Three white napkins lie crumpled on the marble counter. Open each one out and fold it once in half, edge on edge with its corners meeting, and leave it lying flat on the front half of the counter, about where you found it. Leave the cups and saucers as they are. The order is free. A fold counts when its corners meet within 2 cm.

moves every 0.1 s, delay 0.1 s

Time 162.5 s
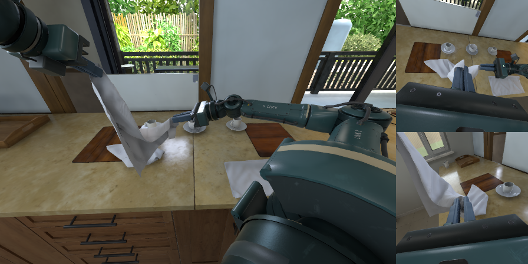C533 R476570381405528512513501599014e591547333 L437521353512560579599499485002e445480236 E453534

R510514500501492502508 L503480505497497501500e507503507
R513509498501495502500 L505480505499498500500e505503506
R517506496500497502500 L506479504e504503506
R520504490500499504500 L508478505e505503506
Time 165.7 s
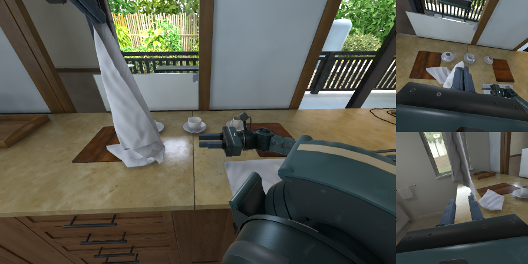C533 R499579360400500499499500600030e605562308 L444495359508557581600501490002e451483243 E453534

hold
hold
hold
hold
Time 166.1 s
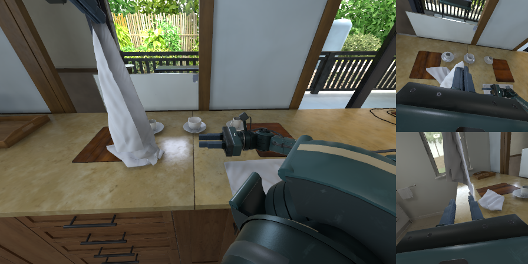C533 R499579360400500499499500600030e605562308 L444495359508557581600501490002e451483243 E453534

hold
hold
hold
hold
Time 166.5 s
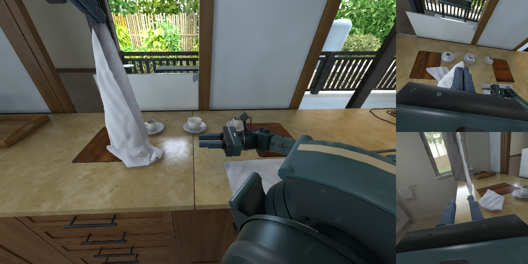C533 R499579360400500499499500600030e605562308 L444495359508557581600501490002e451483243 E453534

hold
hold
hold
hold
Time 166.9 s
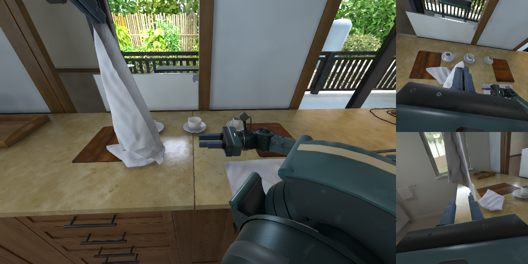C533 R499579360400500499499500600030e605562308 L444495359508558581600501490002e451483243 E453534

hold
hold
hold
hold
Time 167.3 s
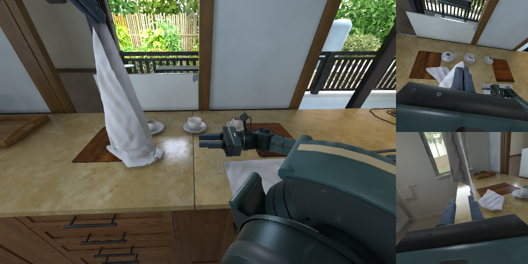C533 R499579360400500499499500600030e605562308 L444495359508557581600501490002e451483243 E453534

hold
hold
hold
hold
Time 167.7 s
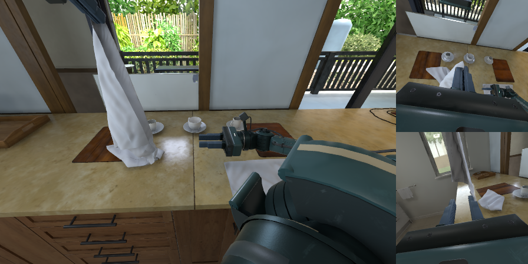C533 R499579360400500499499500600030e605562308 L444495359508557581600501490002e451483243 E453534

hold
hold
hold
hold
